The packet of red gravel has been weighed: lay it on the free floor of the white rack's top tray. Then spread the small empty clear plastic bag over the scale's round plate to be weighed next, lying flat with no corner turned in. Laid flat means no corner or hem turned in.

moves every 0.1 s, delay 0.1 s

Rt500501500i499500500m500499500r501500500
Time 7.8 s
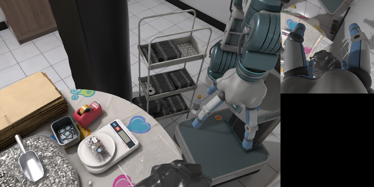C549 R561619337500600500529500404160t500407658i593500658m500593658r407500658e582564406

R495502501500501500500t500512500i488500500m500488500r512500500
R487506502500502500500
R474511504500503500500t500511499i489500499m500489499r511500499
R463516505500505500500t500510499i490500499m500490499r510500499
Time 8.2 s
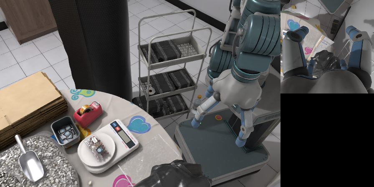C549 R554623338500600500526500403141t500421657i580500658m500580658r420500658e581564405

R455519506500507500500t500504501i494500501m500494501r506500501
R451521507500508500500t500515502i478500502m500478502r522500502
R450522508500507501500t500506501i493500501m500493501r507500501
R449522508499507501500t500513500i481500500m500481500r519500500
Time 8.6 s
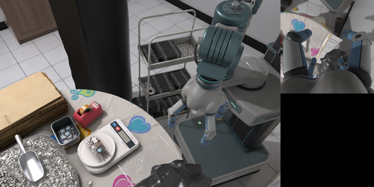C549 R534632341501600501516501401114t500432659i566500659m500566659r435500659e574566402

R450522507499508501500t500494498i508500498m500508498r492500498
R449523507500508501500
R450523506500508501500e476510484
R450524507500508501500t500497500
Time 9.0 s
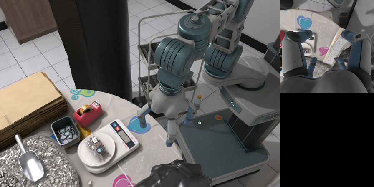C549 R515640344501600500506500400125t500427657i571500658m500571658r429500658e563570397

R451525507500508501500
R451526507500508501500
R451527506499507501500r499500500
R452528506499505501500
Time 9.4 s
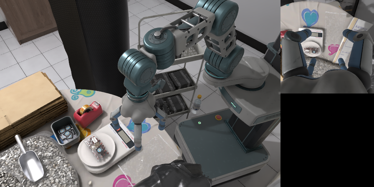C549 R492652347501600500494500400128t500426658i573500657m500573657r427500657e550578391

R452528506
R453529505500502501500
R455530505500502501500
R457530505500502501500
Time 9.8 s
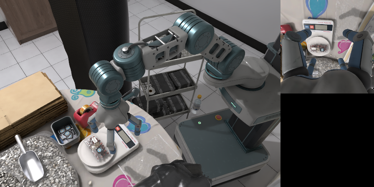C549 R475663350501600500491500400128t500426658i573500657m500573657r426500657e536592387

R464526504500502501500
R472520502500502501500
R484512501
R493505500
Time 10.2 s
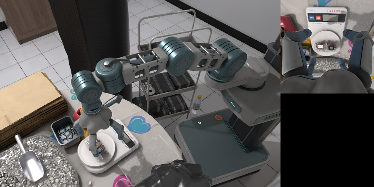C549 R463672351501600500488500401128t500426658i573500657m500573657r426500657e527608384

hold
hold
hold
hold
